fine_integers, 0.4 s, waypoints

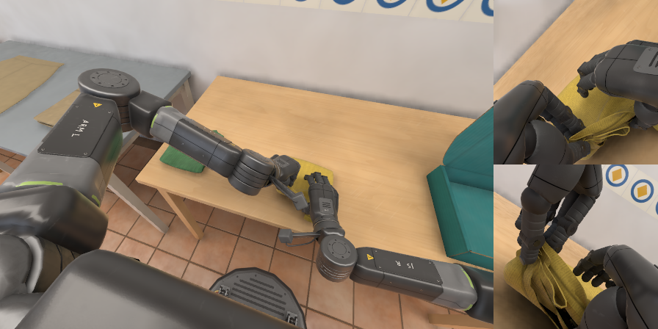R 408 -52 40, 56 21 -80, 81 8 58, 74, tips 15 3 125, 21 92 125, 4 92 125, -13 92 122, -28 92 108. L 390 11 80, 8 -10 -99, -91 41 -11, 2, tips 15 -33 125, 21 -50 125, 4 -50 125, -13 -47 122, -28 -49 109. Base. Head 18 51. Camera 86 24 567, 56 20 -80, 32 -95 -1
40817,-5151,3968,17797,20690,7881,7403,1533,279,12455,2097,9164,12525,383,9199,12545,-1258,9178,12203,-2757,9243,10806,38954,1132,7992,-16949,26273,-2034,188,1502,-3311,12480,2123,-4974,12546,372,-5024,12537,-1274,-4681,12182,-2779,-4928,10926,0,0,0,3221,8884

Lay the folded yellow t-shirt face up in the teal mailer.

41192,-7477,3880,17768,20662,7903,7611,1390,-17,12378,2127,9248,12528,361,9275,12522,-1254,9197,12202,-2773,9377,10793,38954,1147,8073,-16940,26278,-2028,0,1897,-6740,10981,1878,-3032,11635,490,-4186,12067,-1273,-4703,12180,-2775,-4953,10924,-3,0,-1,3221,8884
